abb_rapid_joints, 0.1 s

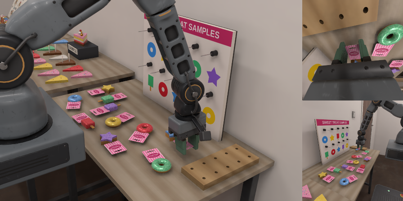R joints 14 51 106 1 19 77, 490 -110 43, 8 -1 -100, -100 4 -8, 33. Torso joints 542. Camera -63 -700 571, 52 73 -43, 82 -57 3
MoveAbsJ [14.5,50.6,106.4,1.3,18.6,77.0], vmax, fine, tool0;
g_MoveTo 32.7;
Set_torso [541.5];

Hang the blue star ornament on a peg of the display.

MoveAbsJ [12.9,46.2,112.1,0.4,11.2,72.7], vmax, fine, tool0;
g_MoveTo 28.6;
